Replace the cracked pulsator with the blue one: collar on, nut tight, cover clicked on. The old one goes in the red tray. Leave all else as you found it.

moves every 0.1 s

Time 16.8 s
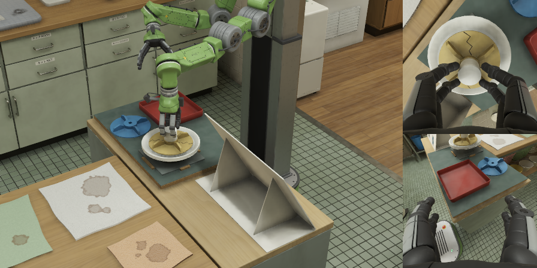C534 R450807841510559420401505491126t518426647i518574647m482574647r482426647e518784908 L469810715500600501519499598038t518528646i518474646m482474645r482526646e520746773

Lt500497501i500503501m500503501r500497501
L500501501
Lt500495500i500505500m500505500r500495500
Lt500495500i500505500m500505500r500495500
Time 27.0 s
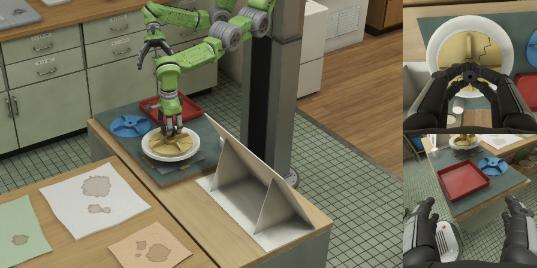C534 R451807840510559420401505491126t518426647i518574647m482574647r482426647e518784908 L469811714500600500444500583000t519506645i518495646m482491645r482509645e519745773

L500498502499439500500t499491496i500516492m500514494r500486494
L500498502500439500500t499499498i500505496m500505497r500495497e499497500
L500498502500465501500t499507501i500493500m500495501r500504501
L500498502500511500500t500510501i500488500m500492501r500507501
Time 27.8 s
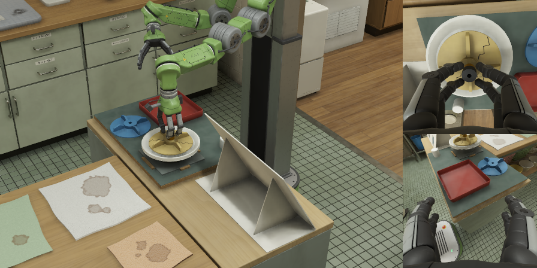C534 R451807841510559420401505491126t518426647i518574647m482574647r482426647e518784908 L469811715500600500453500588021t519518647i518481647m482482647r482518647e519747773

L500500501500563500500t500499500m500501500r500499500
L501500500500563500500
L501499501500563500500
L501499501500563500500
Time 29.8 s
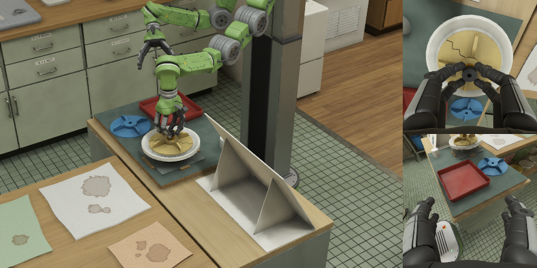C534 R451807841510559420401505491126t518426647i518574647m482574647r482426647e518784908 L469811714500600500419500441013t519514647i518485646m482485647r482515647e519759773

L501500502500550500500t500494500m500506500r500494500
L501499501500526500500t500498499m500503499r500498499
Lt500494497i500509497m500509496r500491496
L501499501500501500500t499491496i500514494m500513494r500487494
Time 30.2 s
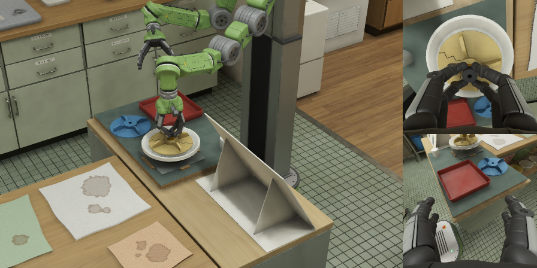C534 R451807841510559420401505491126t518426647i518574647m482574647r482426647e518784908 L469811715500600500404500472005t519509646i518489646m482490646r482510645e519760772

Lt499493497i500511495m500511495r500489495
Lt499492497i500512495m500512495r500489496
L500497501499486500500t499494498i500509497m500509497r500492497
L500497501499463500500t499495498i500507497m500507497r500494498
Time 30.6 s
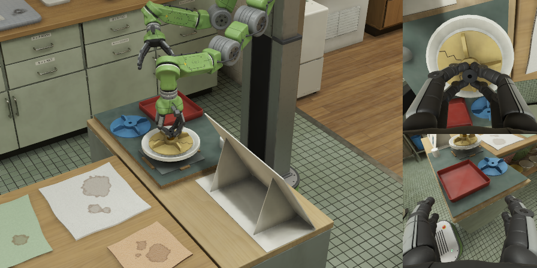C534 R451807841510559420401505491126t518426647i518574647m482574647r482426647e518784908 L469811714500600500408500460001t519508646i518491646m482491646r482508645e519760773

L500498501500445501500t499496499i500506498
L500498501500438501500m500507497
L501498502500436500500
L500498502500436500500i500507497m500508497
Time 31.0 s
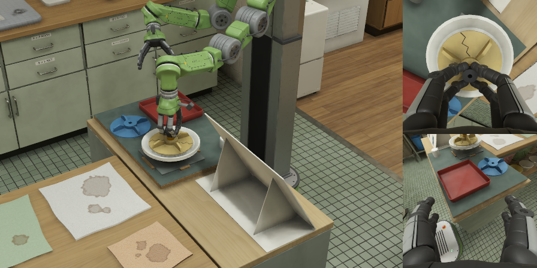C534 R451807841510559420401505491126t518426647i518574647m482574647r482426647e518784908 L469811715500600500471500404002t519509646i518490646m482491646r482508645e519758773

L500498501500437500500i500506498m500507498r500495498
L500498501500437500500t499497499i500504499m500505499r500496499
L500498501500437500500t499498499i500503499m500504499r500497500
L501498502500437500500t499499499i500503499m500503499r500498500
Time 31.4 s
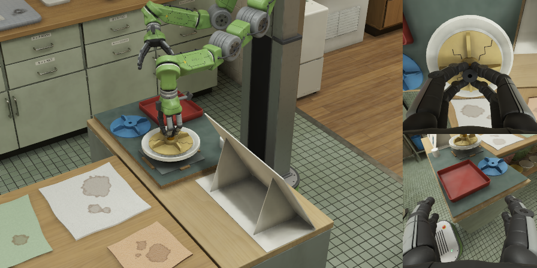C534 R451807841510559420401505491126t518426647i518574647m482574647r482426647e518784908 L469811715500600500556500417003t519509647i518490646m482491647r482509646e519755773

L501499502500437500500i500502499
L501499501500437500500m500502499r500498499
L501498501500436500500r500499499
L501498502500436501500
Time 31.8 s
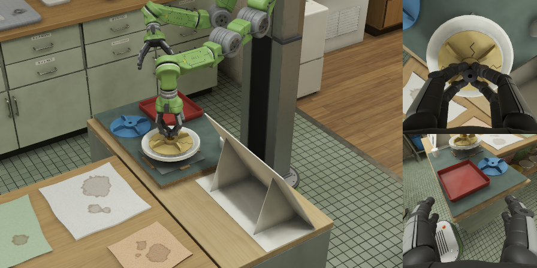C534 R451807841510559420401505491126t518426647i518574647m482574647r482426647e518784908 L469811714500600500600500492004t519510646i518490646m482490647r482509646e519752773

L501499502500437501500t500497499m500503499r500498499
L501499502500437500500i500504499m500504498r500496499
L500498502500437500500t500496498i500505498m500506497r500495498
L500498502500437500500t499497499m500506498
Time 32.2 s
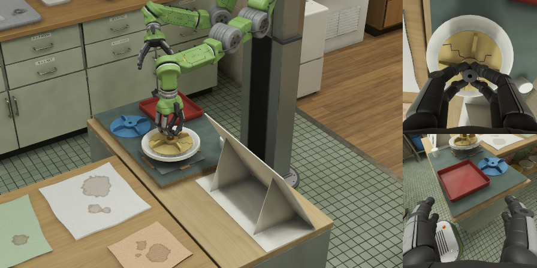C534 R451807841510559420401505491126t518426647i518574647m482574647r482426647e518784908 L469811714500600500577500564003t519509646i518490646m482490646r482509646e519748773

L500498502500437500500i500504499m500504499r500497499
L500498502500437500500
L500498501500437500500
L500498501500436501500t500498499i500503498r500498499
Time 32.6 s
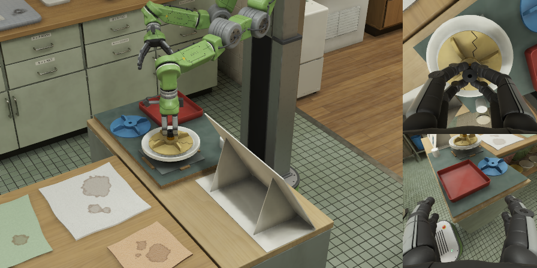C534 R451807841510559420401505491126t518426647i518574647m482574647r482426647e518784908 L469811714500600500487500599003t519509646i518490647m482490647r482509646e519742773

L500498502499437501500t500499500i500502499m500503499
L500498502499437500500r500499500
L500498501500437500500t499500500i500501500m500502499
L500498501500437500500t499503499i500498499m500498499r500503500
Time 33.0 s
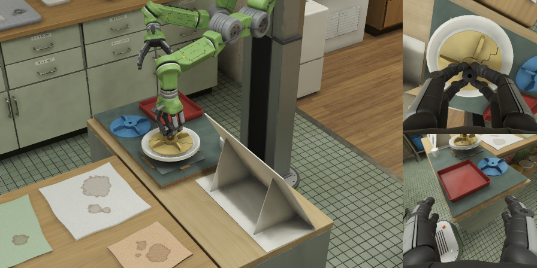C534 R451807841510559420401505491126t518426647i518574647m482574647r482426647e518784908 L469811715500600500421500562004t519509647i518489647m482490647r482509646e519738773

L500499501500463500500t499506500i500495500m500494500r500507500
L500499501500510500500t500507500i500494500m500494500r500508500
L501499501500547500500i500495500m500495500r500507500
L502499502500562500500m500496500r500503500
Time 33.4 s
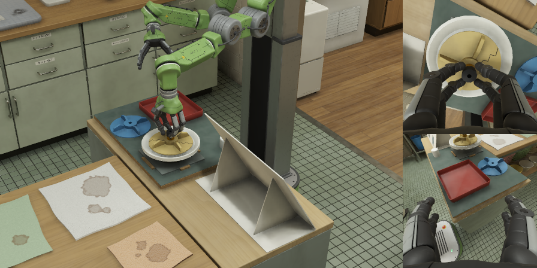C534 R451807841510559420401505491126t518426647i518574647m482574647r482426647e518784908 L469811715500600500420500560017t519516647i518484646m482484647r482516646e519739773

L501499501500564500500i500499500m500499500
L501499501500563500500
L501500501500563500500
L501500501500563500500
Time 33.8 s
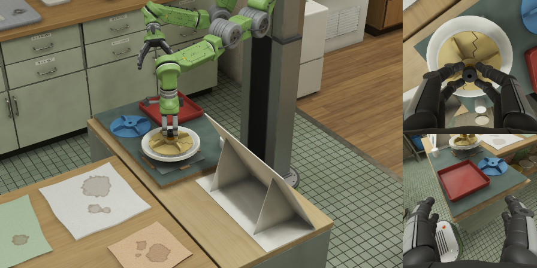C534 R451807841510559420401505491126t518426647i518574647m482574647r482426647e518784908 L469811715500600500508500600018t519517646i518483646m482483647r482517646e519743773

L501499501500563500500
L501499501500563500500
L501499501500563500500
L500499501500563500500
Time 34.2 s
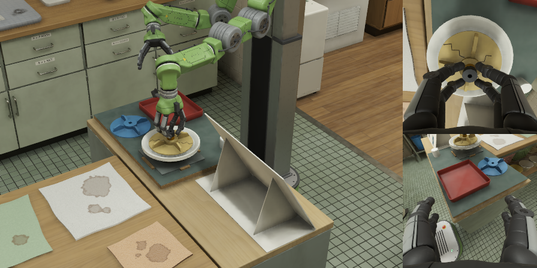C534 R451807841510559420401505491126t518426647i518574647m482574647r482426647e518784908 L469811715500600500582500557018t519517646i518483646m482483647r482517646e519747773

L500499501500563500500
L500499501500563500500
L501499501500563500500
L501499501500563500500
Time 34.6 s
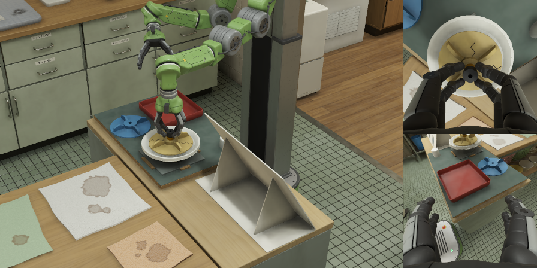C534 R451807841510559420401505491126t518426647i518574647m482574647r482426647e518784908 L469811715500600500598500482018t519517646i518483646m482483647r482517646e519750773

L501499501500563500500
L501499501500563500500
L501499501500563500500
L500499502500563500500
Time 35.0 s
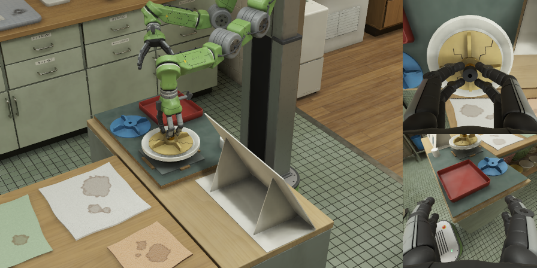C534 R451807841510559420401505491126t518426647i518574647m482574647r482426647e518784908 L469811715500600500538500408018t519517646i518483646m482483647r482517646e519752773

L501499502499563500500
L501499501499563500500
L501499501500563500500
L500499501500563500500
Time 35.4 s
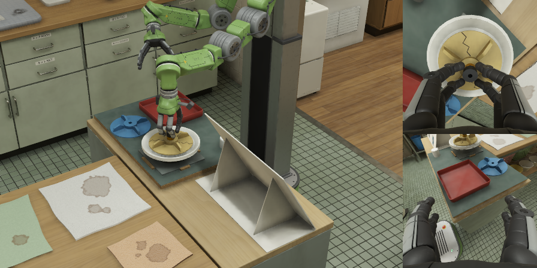C534 R451807841510559420401505491126t518426647i518574647m482574647r482426647e518784908 L469810715500600500452500412018t519517646i518483646m482483647r482517646e519755773

L500499501500563500500t500495500i500504500m500505500r500496500
L501500501500563500500
L501499501500550500500t500495500i500504500m500505500r500496500
L501499501500527500500t500497500i500505500m500504500r500496500
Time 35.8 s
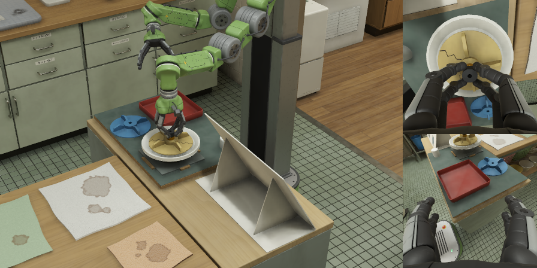C534 R451807841510559420401505491126t518426647i518574647m482574647r482426647e518784908 L469811715500600500405500470009t519512647i518487646m482488647r482513646e519757773

Li500502499m500503499r500498499
Lt500495498i500506498m500507497r500494498
Lt500497499i500505498m500505498r500496499e499511500
Lm500505498r500496499
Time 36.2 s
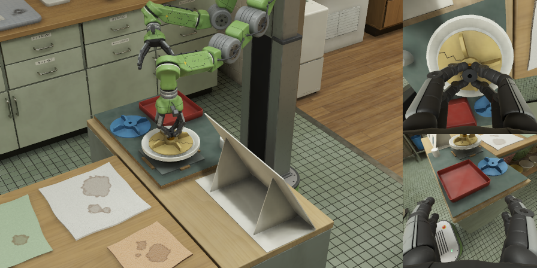C534 R451807841510559420401505491126t518426647i518574647m482574647r482426647e518784908 L469811715500600500404500472005t519510646i518489646m482490646r482510645e519757773

Lt499497499
Lm500504499e499510500
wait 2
L501498501499475500500
L501498501499450500500
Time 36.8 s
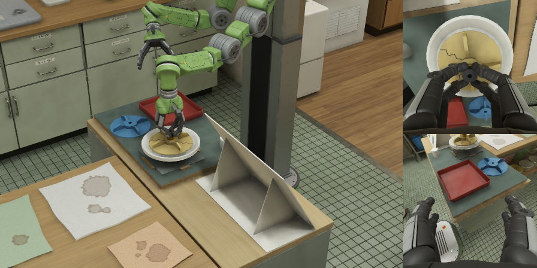C534 R451807841510559420401505491126t518426647i518574647m482574647r482426647e518784908 L469811714500600500412500452004t518510646i518489646m482490646r482510645e519758773

L500498502500438500500
L500498502500437500500i500504499m500505498r500497499
L500498501500437500500t500496498i500505498m500506497r500496498
L501498501500437500500
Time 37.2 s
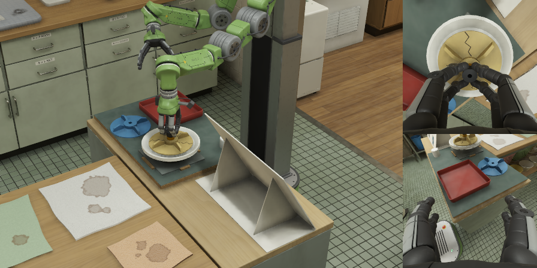C534 R451807841510559420401505491126t518426647i518574647m482574647r482426647e518784908 L469811714500600500482500402004t519510646i518490646m482491646r482509645e519755773

L501498502500437500500i500505498
L501498502500437500500
L500498501500437500500
L501498501500436500500e500494500
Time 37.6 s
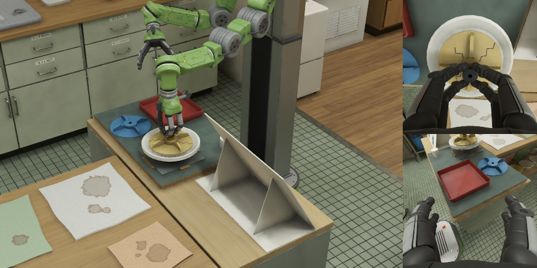C534 R451807841510559420401505491126t518426647i518574647m482574647r482426647e518784908 L469811715500600500556500417003t519510646i518491645m482491645r482509645e519752773

L501498501499436500500
L501498501500437500500
L501498502500437500500
L501498502500437500500
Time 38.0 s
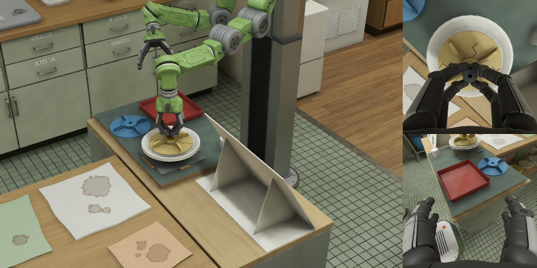C534 R451807841510559420401505491126t518426647i518574647m482574647r482426647e518784908 L469811714500600500600500503003t519510646i518491645m482491645r482509645e519749773

L500498502500437500500
L500498502500437500500
Re499499500 L500498502499436500500e500498500
L501498502499437500500
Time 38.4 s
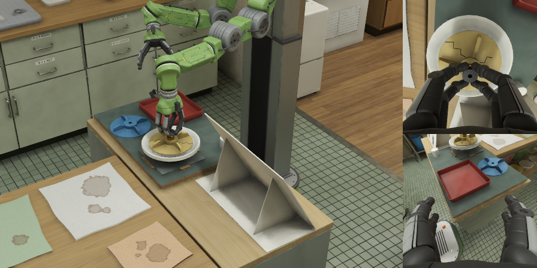C534 R451807841510559420401505491126t518426647i518574647m482574647r482426647e518784908 L469811714501600500560500580003t519509646i518491645m482491645r482509645e519745773

Re499499500 L500498502500437501500e500503500
L500498502500437501500
Re499499500 L500498502500437500500e499502499
L500498502500437500500
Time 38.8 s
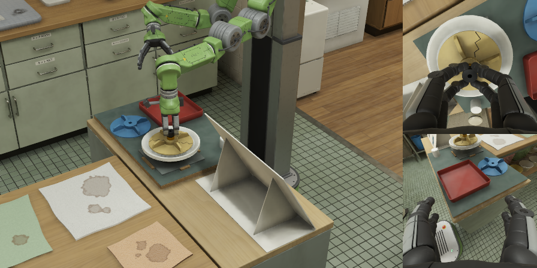C534 R451807841510559420401505491126t518426647i518574647m482574647r482426647e518783908 L469811714500600500476500597003t519509646i518490646m482491645r482509645e519745773

Re499499500 L500498501500436500500e499502500
L500498501500436500500t500497499m500504498r500497499
Re499499500 L500498501500437500500t500499500i500501500m500502500r500499500e499498500
Re499498500 L500498501499445500500t500501500i500499500m500499500r500501500e499501500
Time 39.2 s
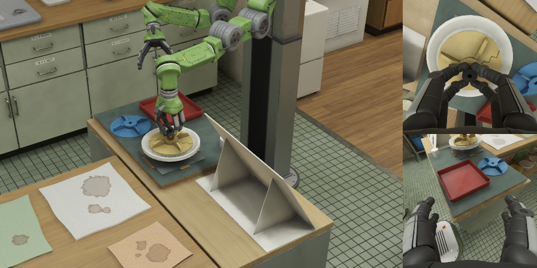C534 R451807841510559420401505491126t518426647i518574647m482574647r482426647e518783908 L469810715500600500410500543004t519510646i518490646m482490646r482509645e519745773

L500498501499486500500t500501500i500499500m500499500r500502500
L501499501500500500500t500502500i500498500m500498500r500502500
Lt500503500i500498500m500498500r500503500
Lt500504500i500497500m500496500r500504500
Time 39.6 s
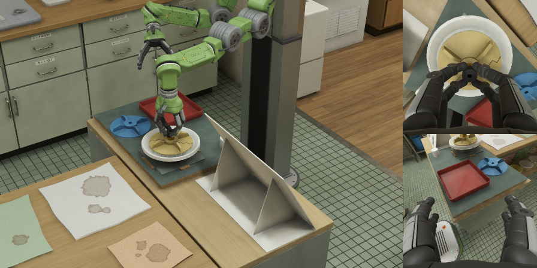C534 R451807841510559420401505491126t518426647i518574647m482574647r482426647e518782908 L469810715500600500406500535009t519512646i518488646m482488646r482512645e519746773

Li500497500m500496500r500504500
Lr500502500
Lt500501500
R499499501 L500499501500515500500t500502500i500499500m500499500r500501501
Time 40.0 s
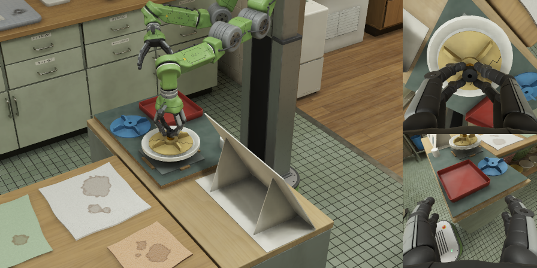C534 R451807841510559420401505491126t518426647i518574647m482574647r482426647e519782908 L469810714500600500407500537014t519515646i518485646m482485646r482515645e519746773

R497499500 L500499501500538500500i500499500m500499500
R493498499 L500499501499555500500i500498500r500502501
R489498498 L501499501499561500500m500499501
R485497497 L501500502500562500500
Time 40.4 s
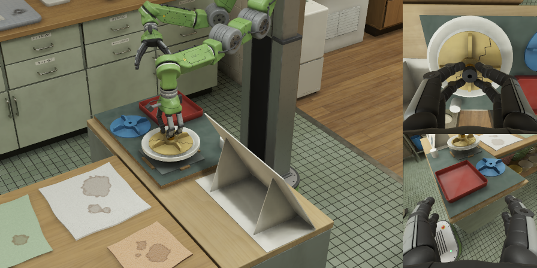C534 R447807840510559420401505491126t518426647i518574647m482574647r482426647e516783907 L469810714500600499458501591017t519516646i518483646m482484646r482516646e519748773

R482497497 L501499501500562500500
R479496496e487499497 L501499501500561500500e499510499
R477496496e476501494 L501499501500561500500e499506499
R477495495 L501499501500562500500
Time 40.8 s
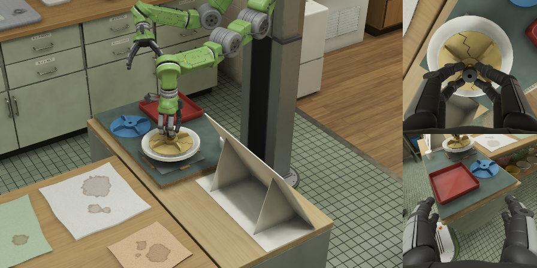C534 R438806838511559420401505491126t518426647i518574647m482574647r482426647e507782906 L469810715500600500542500591017t519516646i518483646m482483647r482516646e519752773

R476495495 L500499501500562500500
R478496495 L500499501500561500500
R479496496 L501499501500561499500
R481497497 L501499501500561499500
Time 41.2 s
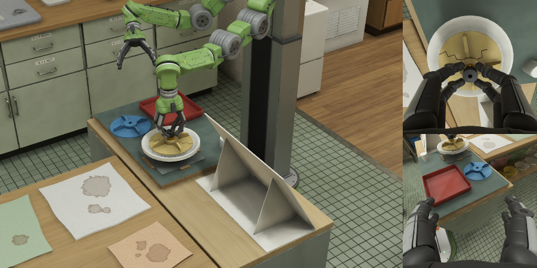C534 R430804836511559420401505491126t518426647i518574647m482574647r482426647e497782903 L469810714500600500593500537017t519516646i518483646m482483647r482517646e519754773

R484497497 L501499501500562500500
R488498498 L501499501500562500500
R492498499 L501499501500561500500
R496498500 L501499501500561500500
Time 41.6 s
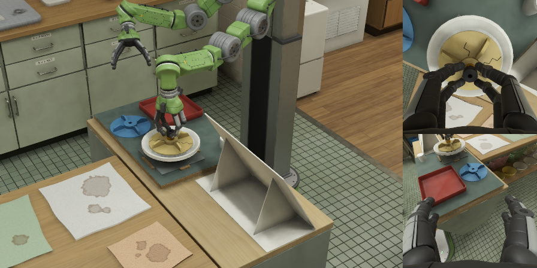C534 R424804834511559420401505491126t518426647i518574647m482574647r482426647e492781902 L469810714500600500583500444017t519516646i518483646m482483647r482517646e519756773

L501499501500561500500
L501499501500561500500
L501499501500561500500
L501499501500561500500
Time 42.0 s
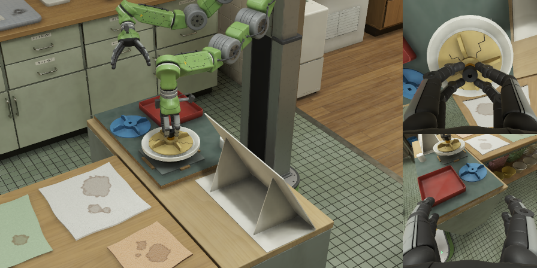C534 R424803834510559420401505491126t518426647i518574647m482574647r482426647e491781902 L469810714500600500511500401017t519516646i518483646m482483647r482517646e519758773

L501499501499562500500
L501499502499562500500
L501499502500561500500m500501499
L501499501500561500500t500496500i500504500m500506499r500496500
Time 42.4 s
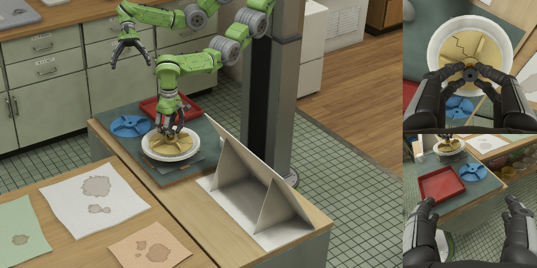C534 R424803834510559420401505491126t518426647i518574647m482574647r482426647e491781902 L469810715500600500431500427017t519516646i518483646m482484646r482516646e519760773

L501499500500561500500m500505500
L500499501500547500500m500504500r500495500
L501499501500523500500t500496500i500504500m500503500r500496500
L501499501t500499500i500502499m500502499r500498499
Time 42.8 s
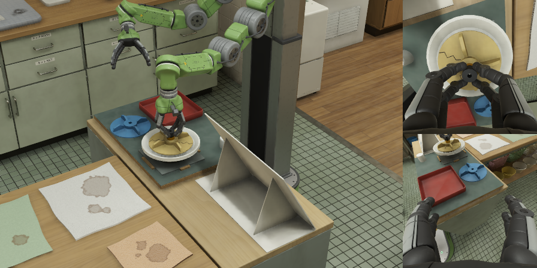C534 R424803834510559420401505491126t518426647i518574647m482574647r482426647e491781902 L469810715500600500404500472008t519511646i518487646m482489646r482511646e519761772

Lt500498499i500506498m500506498r500495498
Lr500496498
Lt500497499i500506498m500506498r500495498
Li500503499m500504499r500497499
R501499502
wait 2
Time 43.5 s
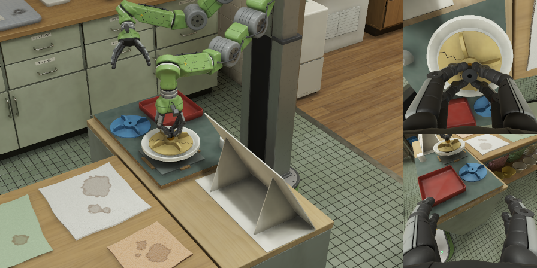C534 R424803835510559420401505491126t518426647i518574647m482574647r482426647e492781902 L469810715500600500404500472005t519510646i518489646m482490646r482510645e519761772

L501499500500496500500i500503499
L501499500500476500500
L501498501500454500500m500505498
L501498501499440500500i500504499m500506498r500497499
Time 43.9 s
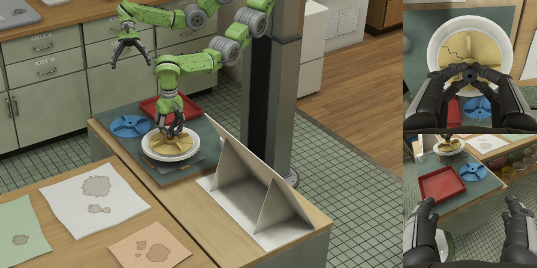C534 R424803835510559420401505491126t518426647i518574647m482574647r482426647e492781902 L469810715500600500418500443005t519510646i518489646m482490646r482510646e519760772

L501499501499437500500t499497499m500507497r500495498
L501499500500437500500i500505498m500507497
L501499500500438501500
L501498501500438500500
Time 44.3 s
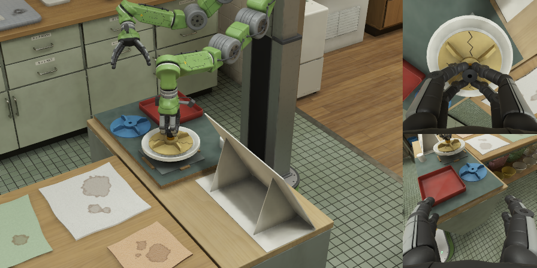C534 R424803835510559420401505491126t518426647i518574647m482574647r482426647e492781902 L469810714500600500491500400004t518510646i518490646m482491646r482509645e519758773

L501498501500438500500t500497499m500507497
L501499500500437500500
L501498501500437500500e500495500
L501498501500437500500
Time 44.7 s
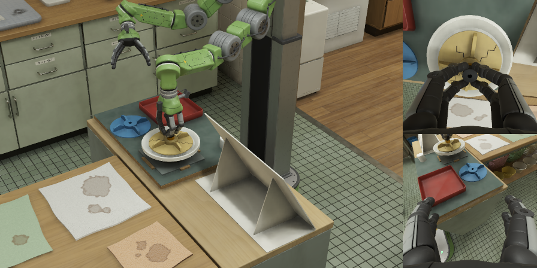C534 R424803835510559420401505491126t518426647i518574647m482574647r482426647e492781902 L469810714500600500571500430004t519510646i518490645m482491646r482509645e519755773

L501499501500438500500
L501498501500438501500
L501498501500438501500
L501499501500437500500
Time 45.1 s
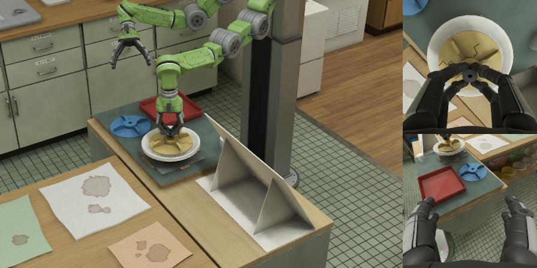C534 R424803835510559420401505491126t518426647i518574647m482574647r482426647e492781902 L469810714500600500599500510004t519510646i518490645m482491646r482509645e519752773

L501498501500438500500e499492499
L501498501500438500500
L501498501500437500500
L501498501500437500500
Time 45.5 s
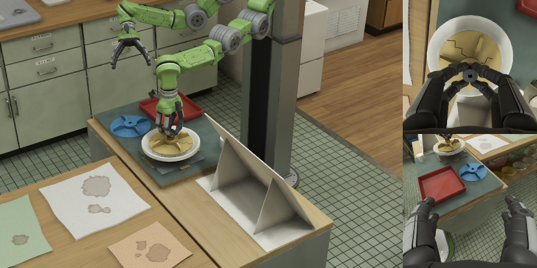C534 R424803835510559420401505491126t518426647i518574647m482574647r482426647e492781902 L469810714500600500555500583004t519510646i518490645m482491646r482509645e519748773

L501498501499438500500e499493500
L501498501499438500500e499499500
L501499501500437500500
Re499499500 L501498501500437501500e499501499
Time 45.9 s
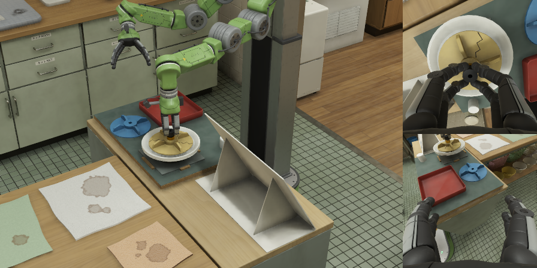C534 R424803835510559420401505491126t518426647i518574647m482574647r482426647e492782902 L469810714500600500471500596004t519510646i518490645m482491646r482509645e519746773

L501498501500437501500i500503499m500505498r500497499
Re499498500 L501499501499438500500t500499500i500501500m500502500r500499500e499503500
L500498501500446500500t500501500i500499500m500499500r500501500
L500499501500487500500t500501500i500498500m500499500
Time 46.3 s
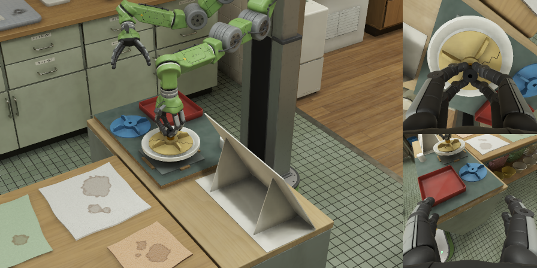C534 R424803835510559420401505491126t518426647i518574647m482574647r482426647e492781902 L469810714500600500409500542005t519511646i518490646m482490646r482510646e520747773

L501499501500532500500t500502500i500498500m500498500r500502500
L501499501499557500500t500503500i500498500m500498500r500503500
L501499501500563500500t500504500i500497500m500496500r500503500
L501499501500563500500m500496500
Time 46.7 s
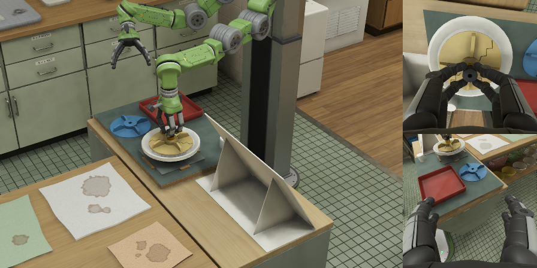C534 R424803835510559420401505491126t518426647i518574647m482574647r482426647e492781902 L469810714500600500450500586012t519514646i518486646m482488646r482513646e520749773

L501499501500563500500
L501500501500564500500m500498500r500501500
L501499501500564500500t500501500i500499500m500498500r500502500
L501499501500563500500
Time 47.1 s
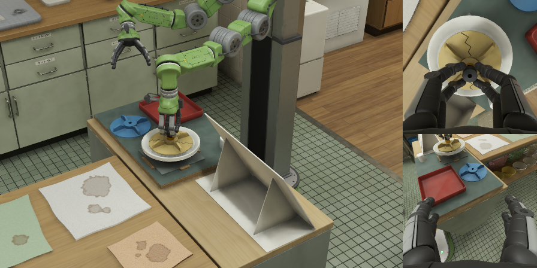C534 R424803835510559420401505491126t518426647i518574647m482574647r482426647e492781902 L469810714500600500537500593015t519516646i518485646m482485646r482515646e519752773

L501499501500563500500i500499500
L501499501500563500500m500499500
L500499501500563500500
L501500501500563500500i500499501r500501501
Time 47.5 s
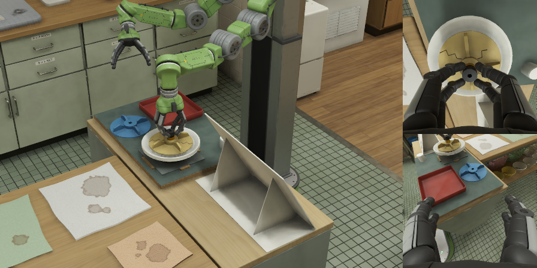C534 R424803835510559420401505491126t518426647i518574647m482574647r482426647e492781902 L469810714500600500595500530016t519516646i518484646m482483646r482516646e519754773

L501500501499563500500
L501499501499563500500
L500499501500563500500
L500499501500563500500
